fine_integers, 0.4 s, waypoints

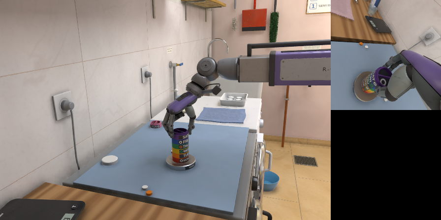R 635 237 979, 1 1 -100, 58 82 1, 48, tips 17 15 122, 24 78 123, 5 78 123, -8 29 64, -17 31 57. Base. Camera 162 930 1307, 58 -76 -28, -80 -60 -4
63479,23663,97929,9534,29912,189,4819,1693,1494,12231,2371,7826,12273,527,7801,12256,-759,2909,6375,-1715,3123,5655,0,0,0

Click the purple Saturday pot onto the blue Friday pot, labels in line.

63359,23644,96620,9519,29931,159,3315,1995,5893,10431,2173,5526,11872,522,5462,11487,-783,2919,6274,-1646,3145,5728,-1,16,0
